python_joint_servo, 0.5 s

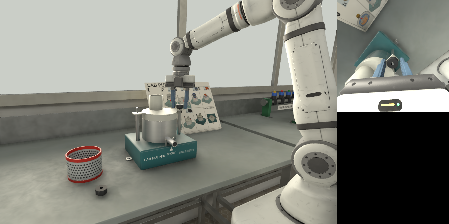R joints -20 10 100 0 71 -117, 495 162 194, 0 0 -100, -68 -73 0, 39. Torso joints 407. Camera -162 568 332, 86 -46 -21, -47 -88 2
arm.servo_j([-0.356, 0.166, 1.746, 0.003, 1.233, -2.033])
arm.gripper.move(0.039)
torso.move(0.407)

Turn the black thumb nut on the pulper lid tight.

arm.servo_j([-0.355, 0.166, 1.747, 0.003, 1.233, -2.034])
arm.gripper.move(0.025)
